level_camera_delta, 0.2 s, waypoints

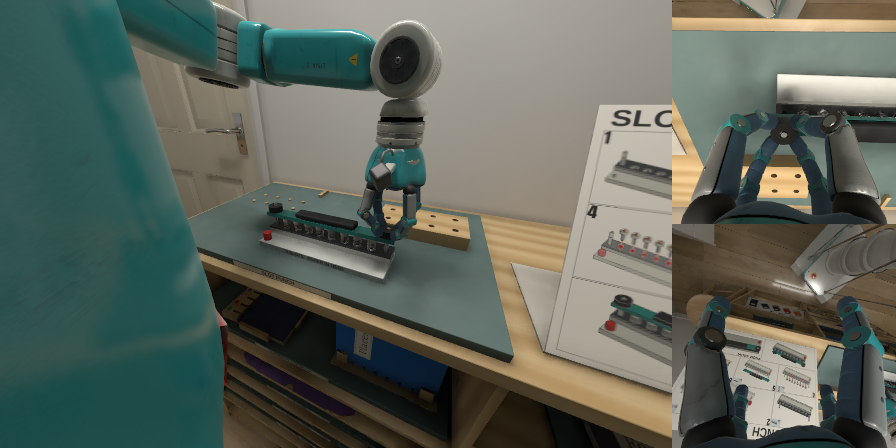R 348 -52 -52, 0 100 0, -57 0 82, 126, tips 0 -73 123, 72 0 123, 0 72 123, -72 0 123. L 84 173 312, 1 100 0, -94 1 -35, 22, tips 0 18 122, 18 0 122, 0 -17 122, -17 0 122. Base. Head 55 28. Camera 265, 0 47 88, 100 0 0

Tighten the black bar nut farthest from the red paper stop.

R500500500 L500499500500555501485t500489494i482500490m500516492r517500491 B500500500 E499500
